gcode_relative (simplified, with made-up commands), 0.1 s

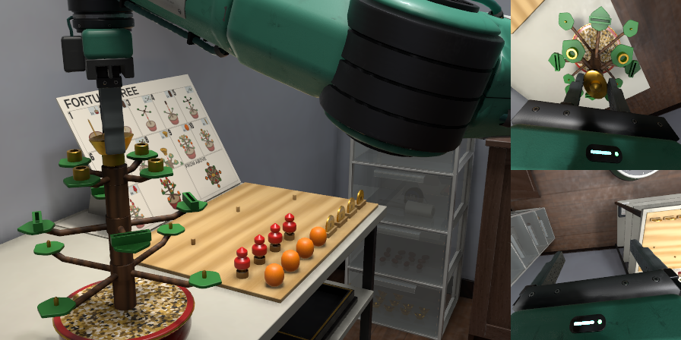R 410 -407 343, 0 0 -100, 0 100 0, 110. L 596 499 287, 0 0 -100, -67 74 0, 39. Base. Camera 185 998 431, 41 -87 -28, -91 -42 -1

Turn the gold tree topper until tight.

T2 G91 G1 X-0.1 Y0.0 Z0.0 A0.2 B-0.4 C-11.2 S29.5
